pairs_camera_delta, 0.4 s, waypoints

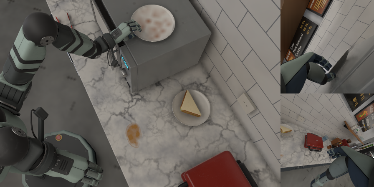R -145 177 606, -1 36 93, 95 30 -11, 81, tips 13 -10 103, 18 89 104, 3 90 105, -11 90 102. L -13 -257 1029, 66 -23 71, -50 57 65, 16, tips 12 -24 104, 17 -52 105, 5 -52 105, -11 -53 102. Camera 1181, 1 -36 -93

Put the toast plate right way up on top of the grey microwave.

R: position x=+0 y=+0 z=+0 rotation rx=+0.0 ry=+0.1 rz=+0.0 | L: position x=-17 y=+10 z=-6 grip=+1 thumb thumb_x=+0 thumb_y=-1 thumb_z=+0 index index_x=+0 index_y=+0 index_z=+0 middle middle_x=-2 middle_y=-2 middle_z=+0 ring ring_x=+0 ring_y=-1 ring_z=+0
